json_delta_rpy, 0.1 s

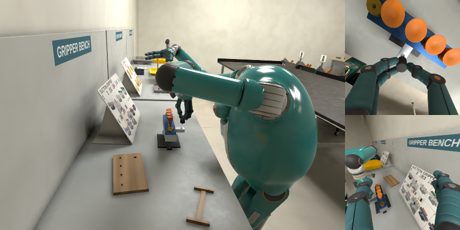R 523 -285 378, 24 96 -13, 97 -24 3, 126, tips 0 -75 146, 12 74 147, -12 74 147. L 340 -55 136, 0 2 -100, 70 -72 -1, 15, tips 0 17 145, 12 -16 146, -12 -15 146. Base. Camera 222 1000 536, 15 -93 -35, -98 -18 5

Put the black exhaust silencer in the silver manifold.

{"left": {"position": {"x": 0.6, "y": 0.4, "z": -4.7}, "grip": 0.00}}
